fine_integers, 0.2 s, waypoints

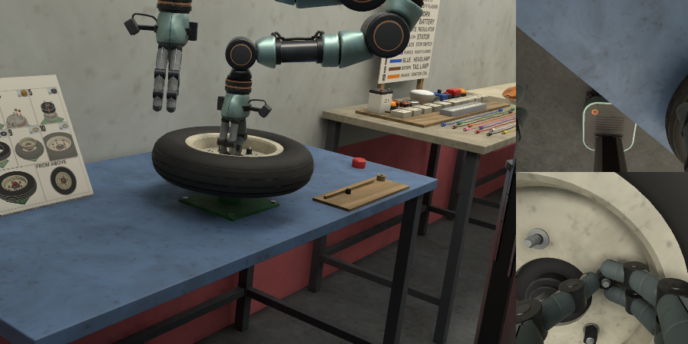R 519 -217 135, 0 0 -100, 39 92 0, 1, tips 0 -10 144, 12 7 145, -12 9 146. L 638 90 314, 0 0 -100, 0 -100 0, 126, tips 0 75 145, 12 -74 147, -12 -74 147. Base. Camera 506 1303 528, -3 -96 -27, -100 1 9
51899,-21740,13461,-6244,-30743,-25,119,0,-1022,14393,1151,728,14550,-1151,886,14569,63774,9006,31416,-31403,-15,47,12610,0,7513,14545,1151,-7407,14654,-1151,-7407,14654,0,0,0

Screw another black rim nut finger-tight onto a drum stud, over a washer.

51800,-21608,13534,-13863,-28134,-42,0,0,-198,14000,1152,263,14395,-1151,185,14251,63762,9058,31428,-31411,-17,45,12610,0,7516,14543,1152,-7410,14652,-1152,-7410,14652,2,13,-1
